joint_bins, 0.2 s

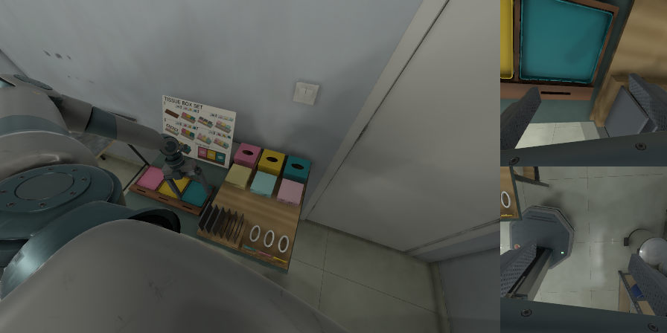R joints 105 69 -70 139 -60 107 -104, 352 -329 551, 0 0 -100, 0 -100 0, 128. L joints 67 79 -118 104 99 -42 45, 327 459 82, -15 -34 -93, 54 -81 21, 122. Torso joints 922. Base. Camera 117 38 837, 50 30 -81, 52 -86 0

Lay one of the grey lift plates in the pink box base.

128 128 128 128 128 128 128 255 119 128 133 118 166 126 110 244 128 128 128 128
